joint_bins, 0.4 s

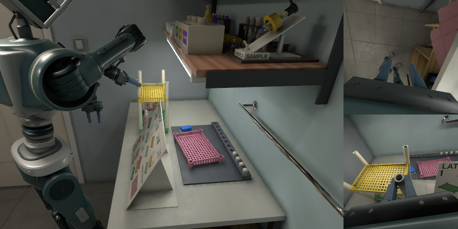R joints 109 -11 -118 96 60 -97 -47, 491 28 312, 78 -37 -50, -42 -91 1, 20. L joints 32 62 -64 117 -125 78 98, 331 270 62, 0 0 -100, 70 -71 0, 46. Torso joints 503. Base. Camera -180 -868 670, 65 62 -44, 70 -72 0

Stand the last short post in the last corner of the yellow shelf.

120 125 122 124 123 131 132 0 128 128 128 127 128 128 127 106 128 128 128 128
